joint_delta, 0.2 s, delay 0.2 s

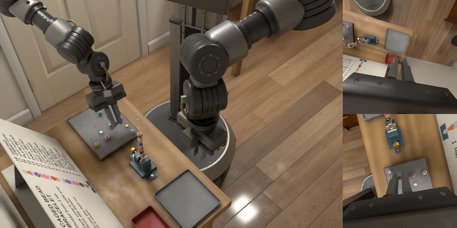R joints 81 20 -110 106 -45 -22 -75, 485 -41 84, 19 36 -91, 88 -47 0, 11. L joints 112 26 -122 79 -71 24 118, 609 281 277, 0 -1 -100, 40 92 0, 11. Torso joints 831. Base. Camera 1091 430 1045, -57 -26 -78, -41 91 0

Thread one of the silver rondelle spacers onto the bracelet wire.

R606453549508418585606497 L502500500501499501500490 T498 B500500500
